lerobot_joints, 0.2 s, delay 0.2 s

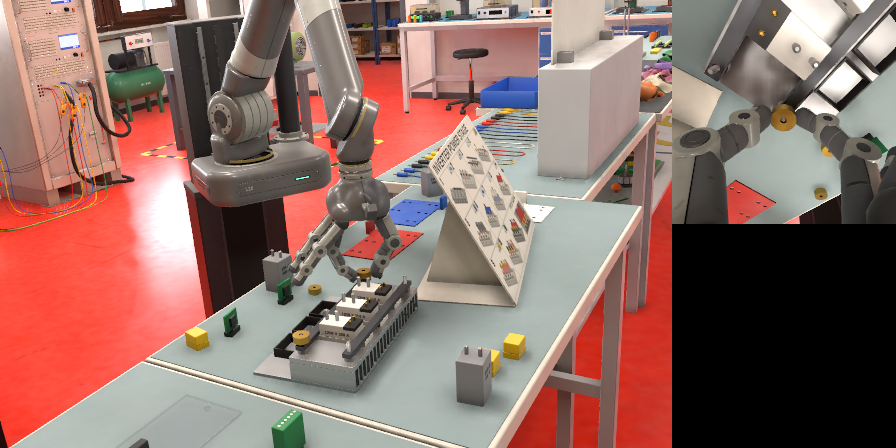R joints -28 27 -24 117 5 45 85, 530 59 81, 1 0 -100, -25 -97 0, 22, tips 0 -24 176, 30 123 158, 0 21 178, -30 123 158. Torso joints 724. Base. Camera 1642 -448 606, -87 36 -34, 41 91 -8
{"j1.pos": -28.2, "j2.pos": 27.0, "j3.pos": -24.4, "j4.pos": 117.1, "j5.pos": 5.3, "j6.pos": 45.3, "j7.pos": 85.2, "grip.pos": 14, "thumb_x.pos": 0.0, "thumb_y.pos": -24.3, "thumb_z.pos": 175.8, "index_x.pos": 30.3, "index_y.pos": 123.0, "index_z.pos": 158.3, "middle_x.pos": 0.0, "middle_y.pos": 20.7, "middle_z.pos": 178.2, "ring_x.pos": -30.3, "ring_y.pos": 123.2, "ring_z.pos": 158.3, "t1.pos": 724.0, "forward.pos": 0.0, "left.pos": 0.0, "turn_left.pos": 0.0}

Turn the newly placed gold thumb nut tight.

{"j1.pos": -39.2, "j2.pos": 30.5, "j3.pos": -38.2, "j4.pos": 116.8, "j5.pos": 15.4, "j6.pos": 48.9, "j7.pos": 128.2, "grip.pos": 3, "thumb_x.pos": 0.0, "thumb_y.pos": -13.2, "thumb_z.pos": 172.4, "index_x.pos": 30.3, "index_y.pos": 110.6, "index_z.pos": 168.2, "middle_x.pos": 0.0, "middle_y.pos": 4.9, "middle_z.pos": 171.5, "ring_x.pos": -30.3, "ring_y.pos": 111.4, "ring_z.pos": 167.6, "t1.pos": 724.1, "forward.pos": 0.0, "left.pos": 0.0, "turn_left.pos": 0.0}
